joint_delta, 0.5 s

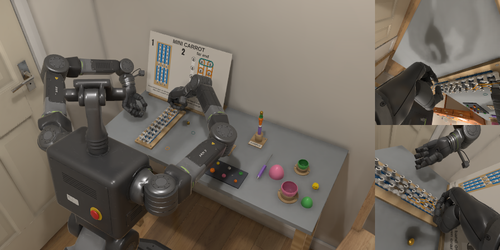R joints 92 7 -76 57 105 -63 -45, 596 95 37, 1 12 -99, 4 99 12, 0, tips 18 42 106, 20 51 109, 7 45 63, -10 43 56, -22 42 51. L joints -56 135 47 83 153 -81 107, 479 187 61, -25 -93 -28, 38 -36 85, 1, tips 18 -35 106, 18 -59 108, 6 -43 74, -10 -40 66, -22 -39 59. Torso joints 168. Base. Camera -419 -680 1132, 59 42 -69, 54 -84 -5

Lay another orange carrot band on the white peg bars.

R492504507502504506493516t499483501i497520499m500498507r500498508l500498505 L500500500500500500500501t500500500i500500499m500499499r500500500l501500500
